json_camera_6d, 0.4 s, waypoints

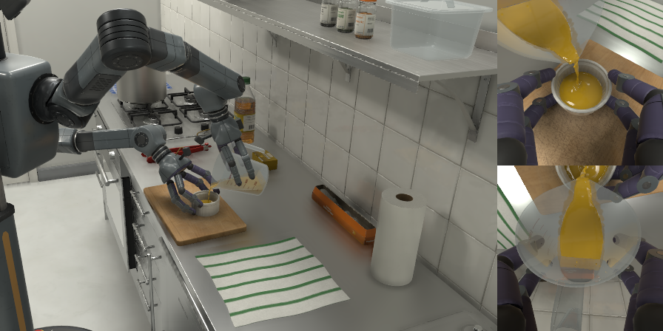R -27 15 1615, 32 87 39, -25 -32 92, 106, tips 22 -64 177, 22 61 176, -22 56 176, -22 -59 176. L -140 107 1636, 68 73 -6, -45 36 -82, 79, tips 22 51 176, 22 -47 176, -22 -45 176, -22 48 176. Camera 837, 3 -91 -42
{"right": {"position": [-0.027, 0.015, 1.615], "rotation": [-0.916, 0.385, -0.114, -0.248, -0.318, 0.915], "gripper": 0.106, "thumb": [0.022, -0.064, 0.177], "index": [0.022, 0.061, 0.176], "middle": [-0.022, 0.056, 0.176], "ring": [-0.022, -0.059, 0.176]}, "left": {"position": [-0.140, 0.107, 1.636], "rotation": [0.574, -0.587, -0.571, -0.450, 0.356, -0.819], "gripper": 0.079, "thumb": [0.022, 0.051, 0.176], "index": [0.022, -0.047, 0.176], "middle": [-0.022, -0.045, 0.176], "ring": [-0.022, 0.048, 0.176]}}

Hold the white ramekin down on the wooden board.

{"right": {"position": [-0.027, 0.014, 1.613], "rotation": [-0.917, 0.384, -0.111, -0.244, -0.318, 0.916], "gripper": 0.091, "thumb": [0.022, -0.053, 0.177], "index": [0.022, 0.038, 0.176], "middle": [-0.022, 0.039, 0.176], "ring": [-0.022, -0.038, 0.176]}, "left": {"position": [-0.140, 0.111, 1.638], "rotation": [0.572, -0.589, -0.571, -0.448, 0.359, -0.819], "gripper": 0.065, "thumb": [0.022, 0.039, 0.175], "index": [0.022, -0.024, 0.172], "middle": [-0.022, -0.022, 0.172], "ring": [-0.022, 0.023, 0.172]}}
